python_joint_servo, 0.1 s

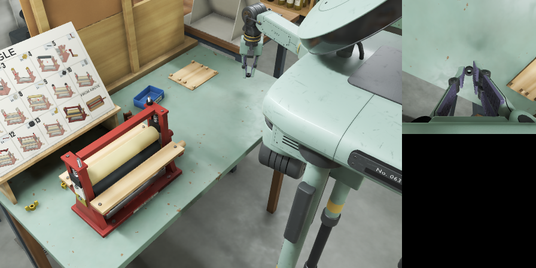R joints 83 96 -87 71 -86 94 -133, 653 -460 77, 1 -2 -100, 85 53 0, 17. Torso joints 618. Base. Camera -56 650 928, 48 -56 -67, -76 -65 0
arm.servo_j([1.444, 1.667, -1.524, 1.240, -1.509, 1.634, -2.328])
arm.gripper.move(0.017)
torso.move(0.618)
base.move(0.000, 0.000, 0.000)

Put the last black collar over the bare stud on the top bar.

arm.servo_j([1.505, 1.702, -1.485, 1.429, -1.460, 1.670, -2.219])
arm.gripper.move(0.001)
